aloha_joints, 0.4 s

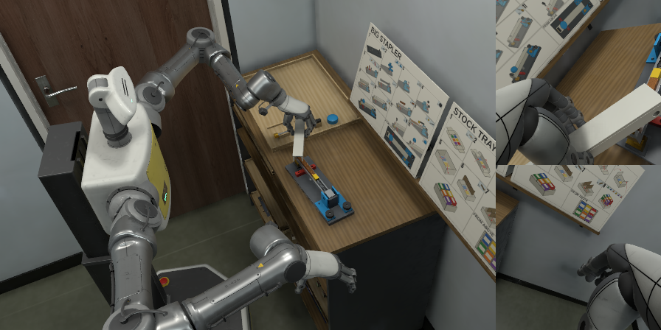R joints 50 104 -42 111 -91 58 -150, 532 -421 254, 0 0 -100, 100 -1 0, 104, tips 9 -10 133, 25 112 135, 7 113 135, -11 113 131. L joints 48 75 -57 135 44 -67 66, 570 256 115, 0 0 -100, -98 20 0, 27, tips 15 -27 134, 25 -71 136, 6 -71 135, -11 -46 60. Torso joints 713. Base. Camera 442 -1109 1428, -3 69 -72, 99 -9 -13
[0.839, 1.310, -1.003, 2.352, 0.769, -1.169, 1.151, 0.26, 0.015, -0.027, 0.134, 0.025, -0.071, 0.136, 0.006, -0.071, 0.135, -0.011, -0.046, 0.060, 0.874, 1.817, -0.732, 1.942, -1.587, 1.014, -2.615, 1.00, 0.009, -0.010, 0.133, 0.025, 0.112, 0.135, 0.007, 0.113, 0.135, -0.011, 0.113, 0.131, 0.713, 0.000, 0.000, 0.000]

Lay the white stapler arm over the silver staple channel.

[0.983, 0.992, -1.088, 2.326, 0.665, -1.619, 1.550, 0.12, 0.017, -0.062, 0.121, 0.023, -0.052, 0.130, 0.005, -0.055, 0.129, -0.011, -0.045, 0.061, 0.874, 1.820, -0.732, 1.943, -1.583, 1.012, -2.616, 1.00, 0.009, -0.010, 0.133, 0.025, 0.112, 0.135, 0.007, 0.113, 0.135, -0.011, 0.113, 0.131, 0.713, 0.000, 0.000, 0.000]
